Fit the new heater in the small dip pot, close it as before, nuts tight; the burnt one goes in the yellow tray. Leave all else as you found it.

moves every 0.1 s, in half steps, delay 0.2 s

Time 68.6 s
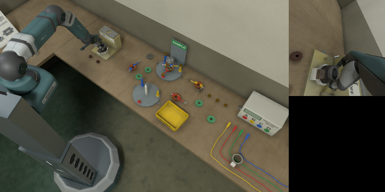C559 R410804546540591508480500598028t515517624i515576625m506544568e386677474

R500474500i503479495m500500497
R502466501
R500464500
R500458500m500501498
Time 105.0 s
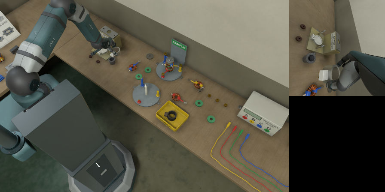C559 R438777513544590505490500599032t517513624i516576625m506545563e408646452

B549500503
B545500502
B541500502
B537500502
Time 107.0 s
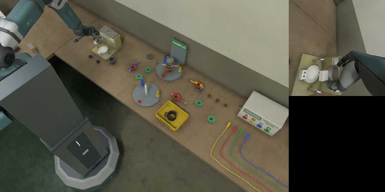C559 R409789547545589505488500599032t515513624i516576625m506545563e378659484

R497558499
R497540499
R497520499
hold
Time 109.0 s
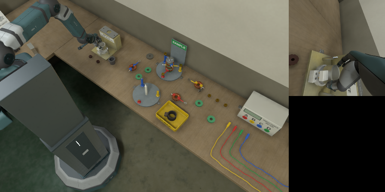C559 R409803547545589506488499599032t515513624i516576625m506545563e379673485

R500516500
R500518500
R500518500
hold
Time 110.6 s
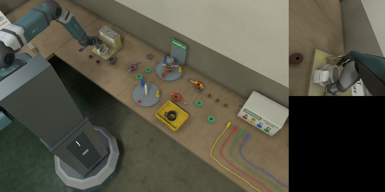C559 R409807547545589506488499599047t515504624i516588626m506544568e379677485

Rm500500504
hold
hold
R500484500m500500501
R500466500
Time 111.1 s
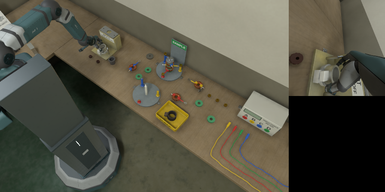C559 R409807547545589506488499599046t515505624i515588626m506544574e379677485

R500450500
R502442496
R518450476500506500500
R536466449498512501500
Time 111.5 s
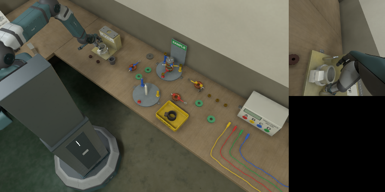C559 R409800547545589506488499599046t515506624i515588626m506544574e379668485

R552484427498516501500
R561494415498520501500
R562506413499520503500
R558516418499520503500
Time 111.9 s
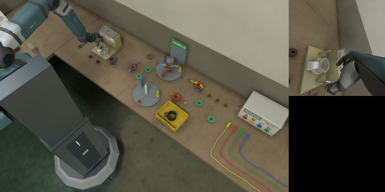C559 R418793533545590501499499600046t515506624i515588626m506544574e386661481

R546530435498516501500
R531538457498510501500
R517526479
R506510491500502500500
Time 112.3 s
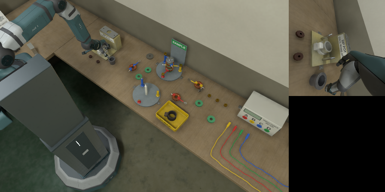C559 R427798521543590496509500600046t515506624i515588626m506544574e393664476

hold
hold
hold
R502512499
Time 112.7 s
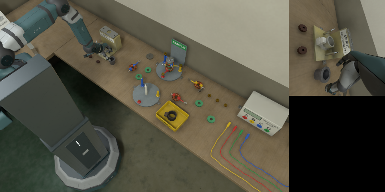C559 R428800519543590495511500599046t515506624i515588626m506544574e394665476

R501526497
R501534497
R500532500
R500528500500500500500
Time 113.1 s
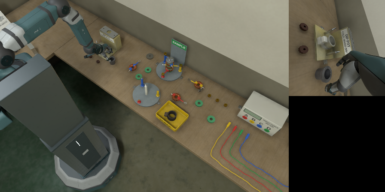C559 R428804518543590495511500599046t515506624i515588626m506544574e394669476

R499520498
R499510498
hold
hold
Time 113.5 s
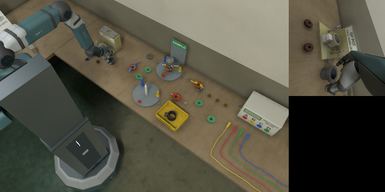C559 R428809518543590495511500599046t515506624i515588626m506544574e394674476

Rt500504500i500497500
hold
R500500500t500504500i500497500
Rt500504500i500496500
Rt500504500
Ri500496500
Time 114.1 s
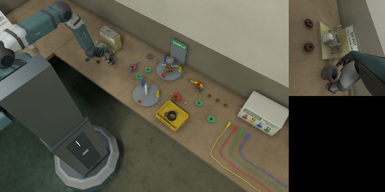C559 R428809518543590495511500599038t515511624i515583626m506544574e394674476

Rt500503500i500496500
Rt500503500i500495500
Rt500504500i500495500
Rt500499500i500500499
R500500500t501506499i501493499m500500499
Rt501514498i501485498m500500497
Rt502520497i502480497
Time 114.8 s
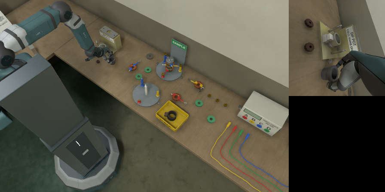C559 R428809518543590495511500599031t515515624i516578625m506544574e394674476

Rt501519497m500500497
Rt501521496i502480496m500500497
Rm500500497
Rm500500497
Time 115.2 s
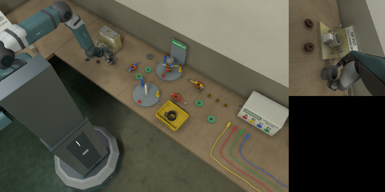C559 R428809518543590495511500599029t515516624i516576625m506544570e394674476

R500498500
R500492500m500500497
R500480500
R500458500m500500497
R500438500
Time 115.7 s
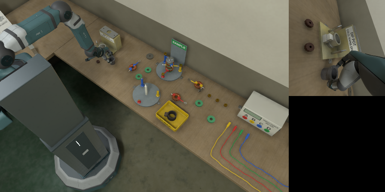C559 R428808518543590495511500599029t515516624i516576625m506544566e394672476

R499422503
R498416504m500501498
R490424514500496500500
R480438528500494500500
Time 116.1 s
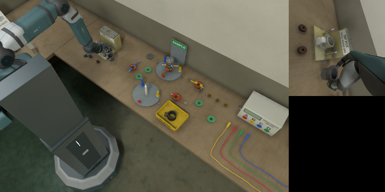C559 R428795519543590495511500599029t515516624i516576625m506544564e393658475

R465460552500488500500
R451480574500484500500
R438492587500480500500
R435500590500480500500
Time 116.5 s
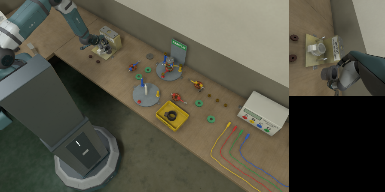C559 R423784526543590498505500600029t515517624i516576625m506545562e387651478

R444514578500484500500
R456530561500488500500
R473540535
R487542513
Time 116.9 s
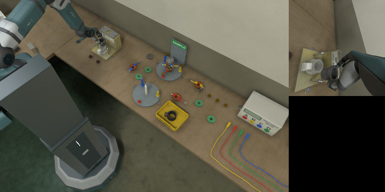C559 R411786544543590503492500600029t515517624i516576625m506545562e379656484

R496526501
R499508498500500500500
hold
hold
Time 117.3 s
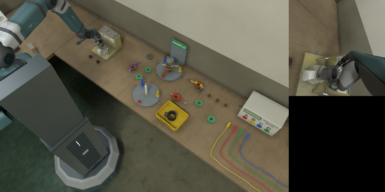C559 R409793547543590504490500600029t515517624i516576625m506545562e379662485

hold
hold
hold
R499500498
